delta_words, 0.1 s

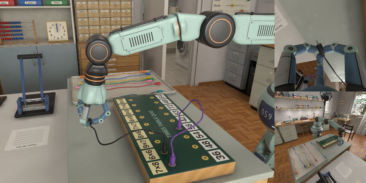R -159 376 666, -19 98 3, 76 17 -63, 14, tips 0 -16 132, 14 8 132, -12 6 132. Base. Camera 436, 0 37 93, 100 0 0

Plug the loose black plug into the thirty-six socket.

R right 10 up 34 away 1 tipnear 4 cw 18 tipright 2 close 14t500501499i496498498m503500498
